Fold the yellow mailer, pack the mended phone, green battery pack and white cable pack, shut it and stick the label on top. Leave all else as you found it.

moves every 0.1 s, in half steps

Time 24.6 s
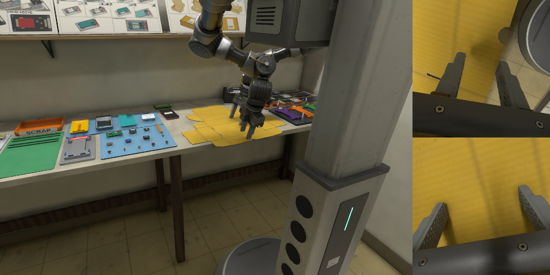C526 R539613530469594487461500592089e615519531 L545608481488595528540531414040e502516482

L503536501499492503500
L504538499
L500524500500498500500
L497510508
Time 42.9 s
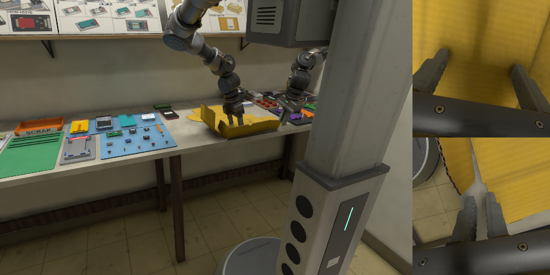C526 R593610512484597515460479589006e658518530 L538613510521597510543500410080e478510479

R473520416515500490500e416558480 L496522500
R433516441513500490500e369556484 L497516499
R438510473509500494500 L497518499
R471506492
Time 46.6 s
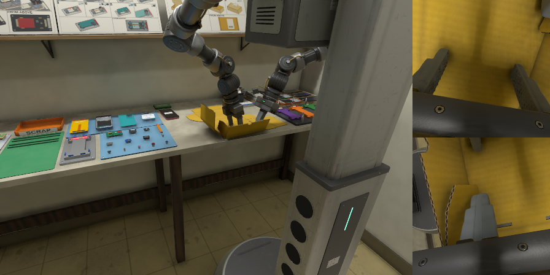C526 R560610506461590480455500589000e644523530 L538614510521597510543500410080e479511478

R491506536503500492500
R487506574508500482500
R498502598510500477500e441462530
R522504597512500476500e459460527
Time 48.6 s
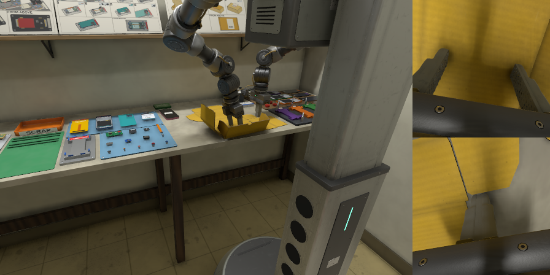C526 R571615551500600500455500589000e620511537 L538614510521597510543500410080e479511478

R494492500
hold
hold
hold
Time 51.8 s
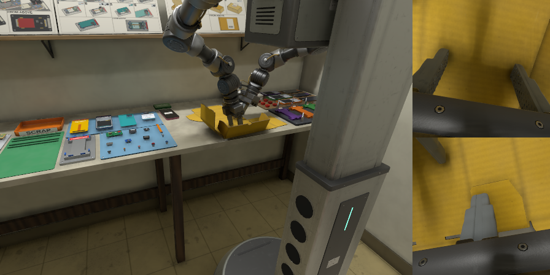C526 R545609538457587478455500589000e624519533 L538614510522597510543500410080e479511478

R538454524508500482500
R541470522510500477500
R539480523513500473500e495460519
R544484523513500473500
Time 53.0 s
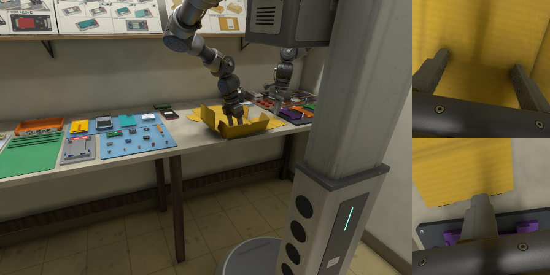C526 R595609543496600498455500589000e649507539 L538614510521597510543500410080e479511478

R551544482
R521530494502500495500
R499514503
R496510501
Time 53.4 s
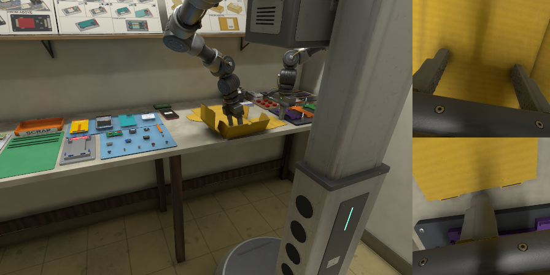C526 R600615541499600500455500589000e651510537 L538614510521597510543500410080e479511478

hold
hold
hold
R492502501499498498500
R484502498
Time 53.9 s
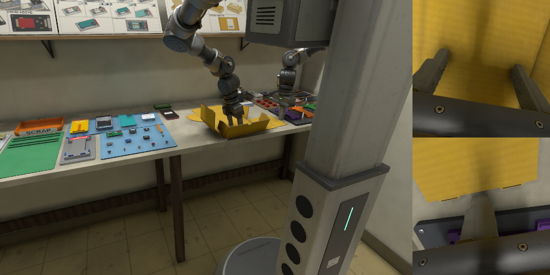C526 R599615541500600500454500589000e650511537 L538614510521597510543500410080e479511478

R484496498
R494490500
R500498504
R505510507
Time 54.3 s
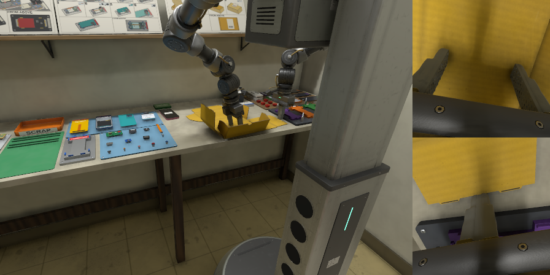C526 R599614541500600500454500589000e649510537 L538614510521597510543500410080e479511478

R501512502500500500500
R492504497
R488498496
R491490499
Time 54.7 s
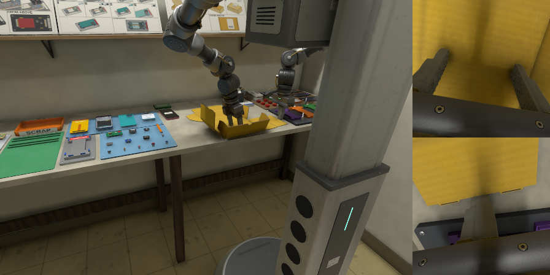C526 R599615541501600500454500589000e648511537 L538614510521597510543500410080e479511478

R488478498
R485466495
R477458492496500506500
R470456489494500511500
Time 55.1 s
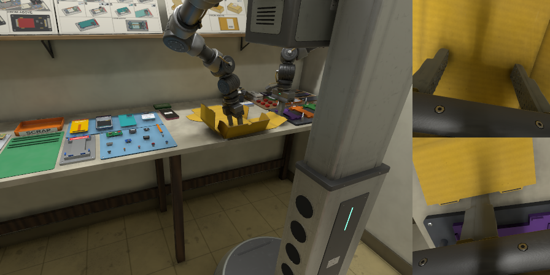C526 R597608540500600500455500589000e649508538 L538614510521597510543500410080e479511478

R464460484493500514500
R458466480493498516500
R453474480493498514500
R453482480493500514500
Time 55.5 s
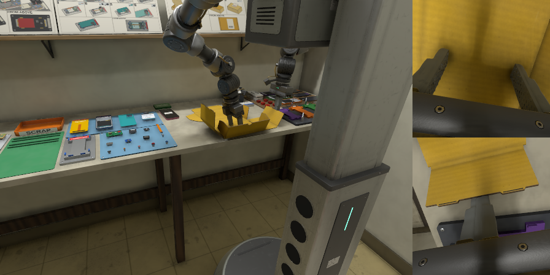C526 R590601536491599496454500589000e651506539 L538614510521597510543500410080e479511478

R459504484493500514500e495506498
R469528487493500514500
R477548492493500514500
R485558495493500514500
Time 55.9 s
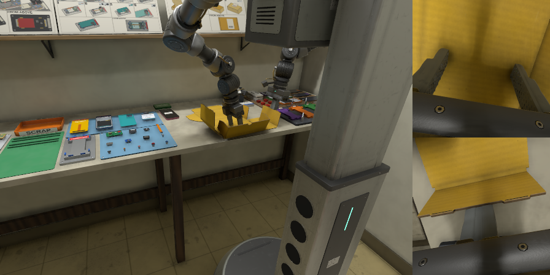C526 R585606534482598491454500589000e651509538 L538614510521597510543500410080e479511478

R485554495493500514500
R482558492493500514500
R481534497493500514500
R485508495493500514500
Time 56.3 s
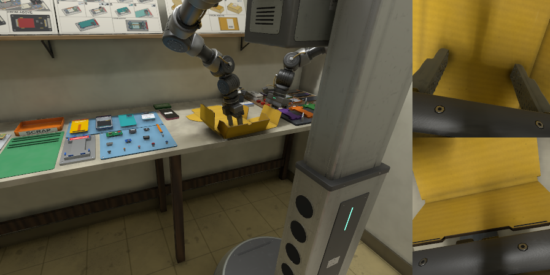C526 R583614533474596487454500589000e652514534 L538614510521597510543500410080e479511478

R485488495494500513500
R484480493494500513500
R479470491493500514500
R474464489492500512500
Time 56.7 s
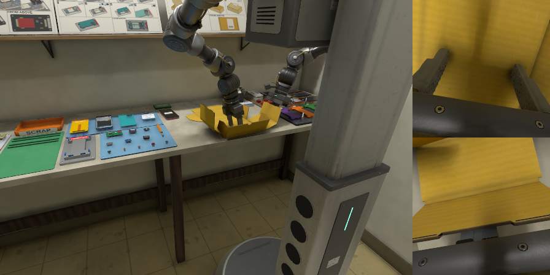C526 R582610532466593483455500589000e656513534 L538614510521597510543500410080e479511478

R469462487495498509500
R466468486
R459472484
R453476480
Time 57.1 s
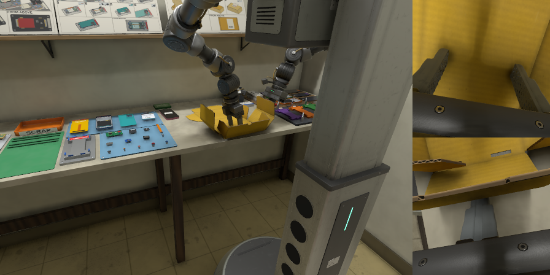C526 R575604529464592482454500589000e655512535 L538614510521597510543500410080e479511478

R448482478e463498510
R446488478
R445496486
R449502492
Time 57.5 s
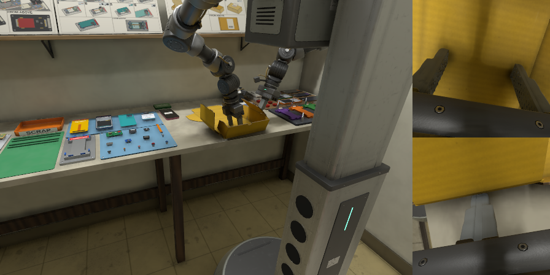C526 R565601525464592482454500589000e647513536 L538614510521597510543500410080e479511478

R462506502
R475502514
R491492547
R499482578
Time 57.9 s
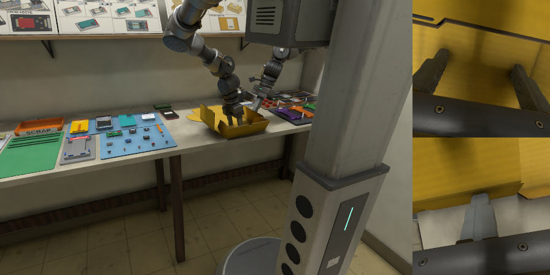C526 R561601530464592482454500589000e642513537 L538614510521597510543500410080e479511478

R490476603
R478478601499500498528
R474486564502500488500
R484492524506500478540
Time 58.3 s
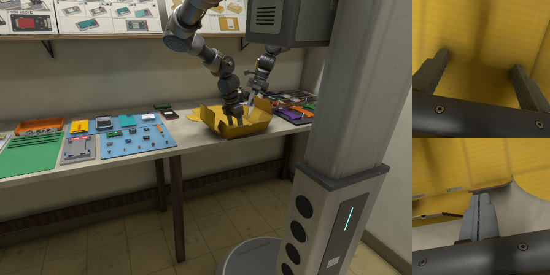C526 R557597546468593482454501589008e634507540 L538614510521597510543500410080e479511478

R491496495510500470540
R493494492510500470540
R494498491509498468540
R493496494509498468540
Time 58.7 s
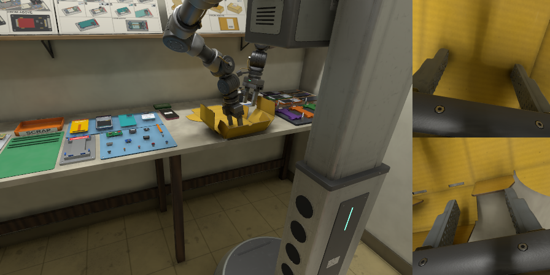C526 R556596544488599488454505589065e621503541 L538614510521597510543500410080e479511478

R493496494509498468540e419474492
R491498495508498471538e417480486
R497518497505500481500
R497540499
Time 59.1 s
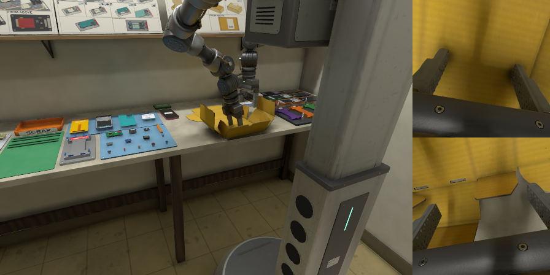C526 R555597543504600493455508589110e606500538 L538614510522597510543500410080e479511478

R503556503
R500554504
R499536503
hold
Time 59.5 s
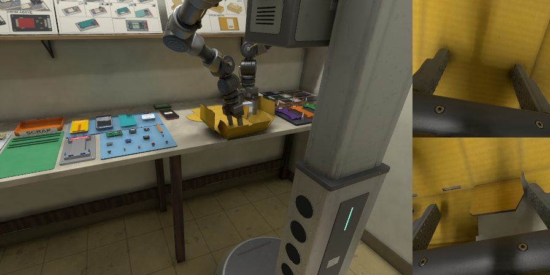C526 R555605543504600493455508589110e603506535 L538614510521597510543500410080e479511478

hold
hold
hold
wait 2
R501504502
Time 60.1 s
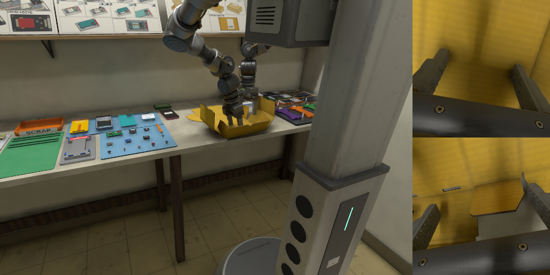C526 R555605543504600493455508589110e603506535 L538614510521597510543500410080e479511478

hold
hold
hold
R501502497
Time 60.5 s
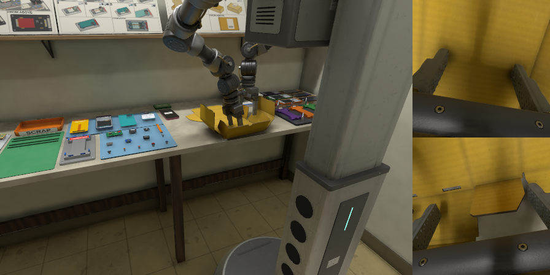C526 R556606543504600493455508589110e603506535 L538614510521597510543500410080e479511478

R503500490500498500500
R506496487
R506490487
R509484484
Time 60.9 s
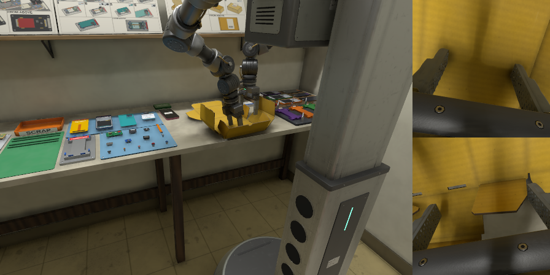C526 R556604541503600494454507589110e606506536 L538614510521597510543500410080e479511478

R511480478
R515478473
R499504507500500500500 L499502503
R493516514
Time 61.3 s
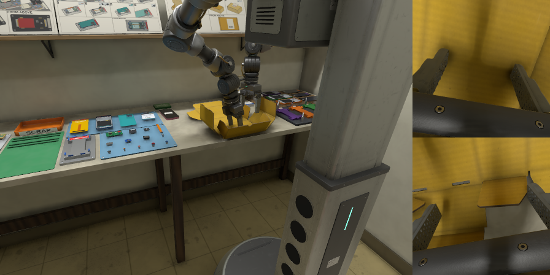C526 R557602540503600495454505589110e609505537 L538614510521597510543500410080e479510478

hold
hold
hold
R501506502500502500468 L502508499500500500460
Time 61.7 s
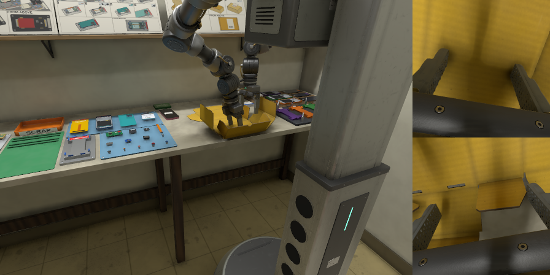C526 R557603540503600494454506589110e607505537 L538614510521597510543500410080e479510478

R500512504497504499500 L502512499500500500460
R500514506497506499500 L500514500500500500460
R501516502497506499512 L499514503500500500460
R505514496 L499514503500500500463
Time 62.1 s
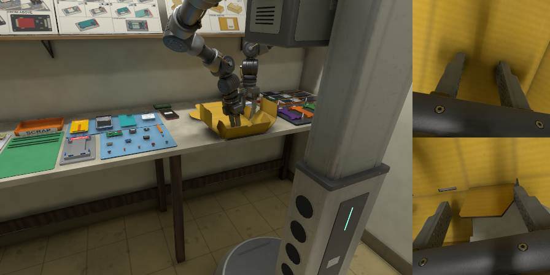C526 R557605541503600494457507590081e606506536 L538614510521597510543500410033e479511478

R504506490 L498514501
R506496487
R506488487
R506482489
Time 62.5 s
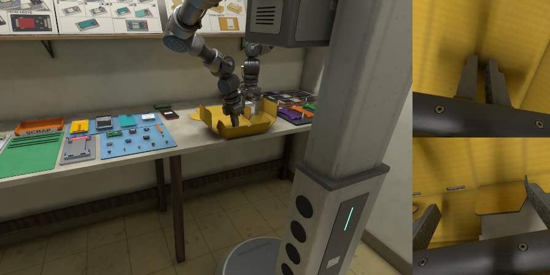C526 R558603539503600494458507590110e608507536 L538614510521597510543500410011e479511478

R509478484
R509476475
R515478468e513484512
R519480462492500497500e510476513
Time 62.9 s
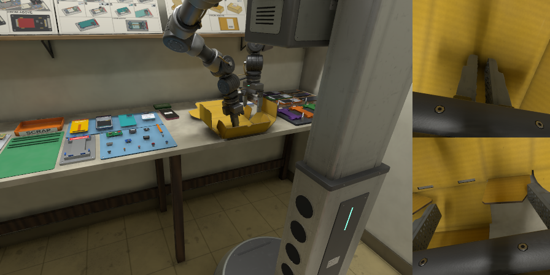C526 R560598535503600495458505591110e612504539 L538614510521597510543500410011e479511478

R521484455490500496500e506480510
R522490452487498494500e503486507
R524496452486498493500e500488504
R524506452e503498501
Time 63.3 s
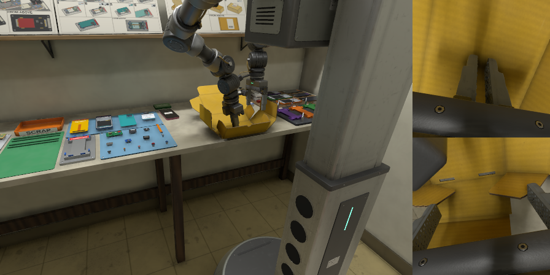C526 R563594527504600491458510590110e613499541 L538614510521597510543500410011e479511478

R523512454489500494496e506508498
R519518462484500493500
R516522470482500492489
R513532478492500497500
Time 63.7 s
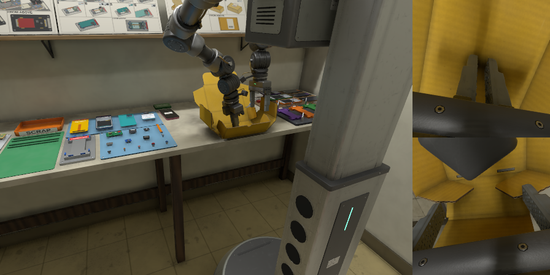C526 R566594521506599488458513590098e615499541 L538614510521597511543500410011e479511478

R509540486505500502487
R504540494505500502500
R501532504497500499488
R496530512495500498500
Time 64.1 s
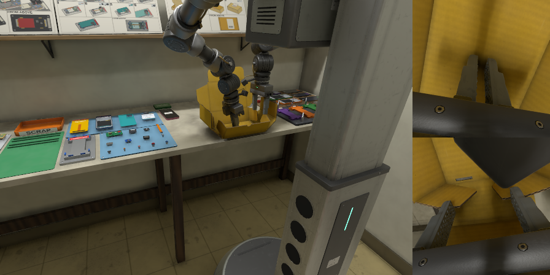C526 R566597519503600495457506590070e616502540 L538614510521597511543501410011e479511478

R494528513497500499488 L500508500497498499500
R493532516503500503500 L503478492495486493500
R494530513509500505490 L507442480496472489500
R496532510 L503414471494464485500e437470482
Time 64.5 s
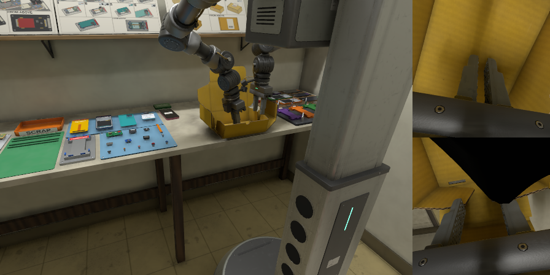C526 R565598521500600501457499590044e616503540 L540607507524596512554497416010e475510477

R496528506 L496412463494464485500e433466477
R498530505497500499500 L481424452494464485500e426474465
L468440442494462485500e418482451
L458458433493462483500
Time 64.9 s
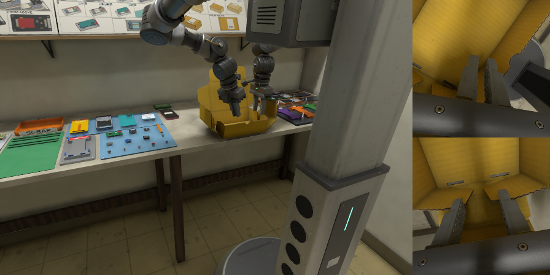C526 R565598521500600502457498590043e616503540 L536592496530594516573488432010e461505470

L454470428493464483500
L454486422494464485500
L453498420494464485500
L449508421494462485500
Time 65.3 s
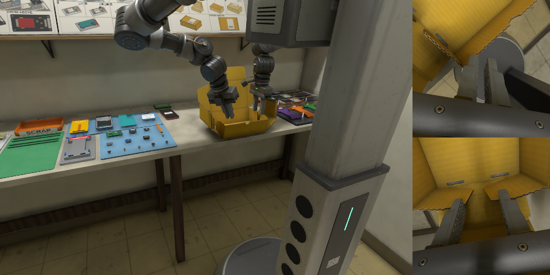C526 R565598521500600502457498590043e616503540 L527589479535591521585478453010e445507453

L445512427494464485500
L438522437494464485500e442508372
L431530446494464485500e450502369
L426538456494464485500e458496374
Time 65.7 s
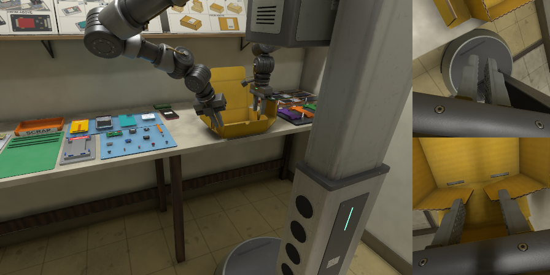C526 R565598521500600502457498590043e616503540 L515594466537589527592468477010e434509428

L421542463496464484500e469494381
L418544477496464484500e478490401
L420546493494462485500e485492426
L435538532494462485500e498500473
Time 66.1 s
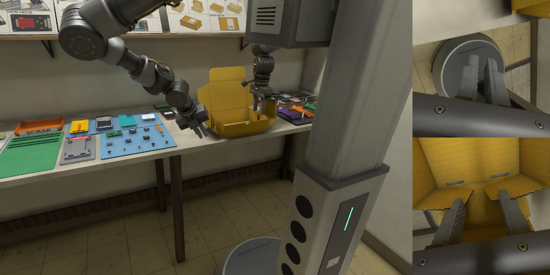C526 R565598521500600502457498590043e616503540 L499602461539586534591459501010e429507409

L452532569495462487500e506510510
L468526597497464486500e512518536
L474522603494464485500
L476520602494464485500
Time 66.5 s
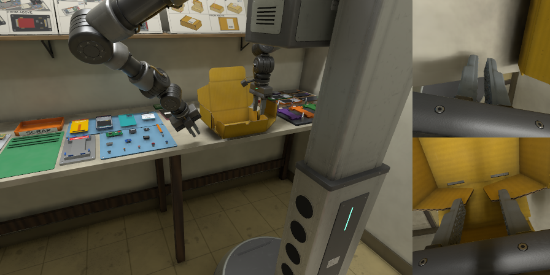C526 R565598521500600502457498590043e616503540 L493606478538583541583450525010e431510413

L478518595495466487500
L485514564497476493500
L492506529
R500528504
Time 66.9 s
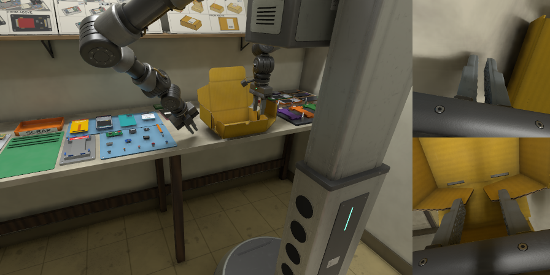C526 R565598521500600502457498590043e616503540 L490608489536582544577447536010e434514419

hold
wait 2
L500504504
L500506504
hold
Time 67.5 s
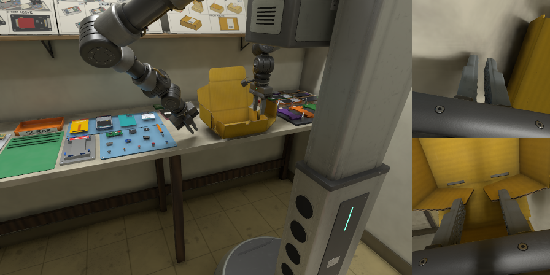C526 R565598521500600502457498590043e616503540 L491608489536582544577447536010e434514419

hold
L498504505
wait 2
R501530502496502500491
R501530497496506500480
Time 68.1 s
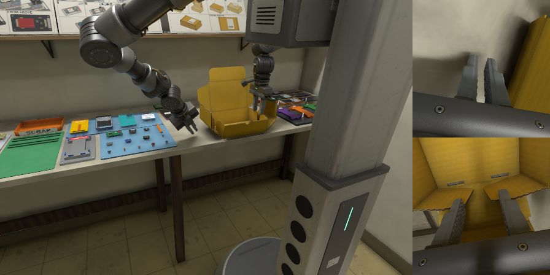C526 R565598521499600502458498591043e616503540 L490609489536582544577447536010e434514419

R502532495496508500500
R503530492495508498500
hold
R505518496497502499500
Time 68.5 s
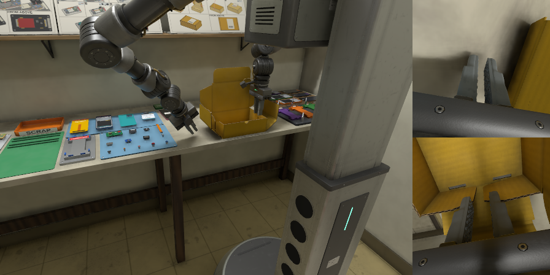C526 R564600521500600501461499592022e616504539 L490609489536582544577447536010e434514419

hold
hold
hold
L513502523503504497516
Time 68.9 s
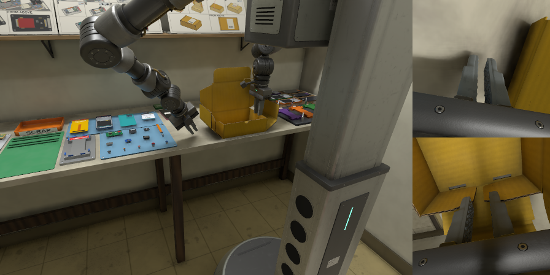C526 R564600521500600501461499592022e616504539 L490609489536582544577447536010e434514419

L525500540504508494528
L532494543505506496500e514508535
L532488530504502499530e510504526
L532486522505496502500e508506514
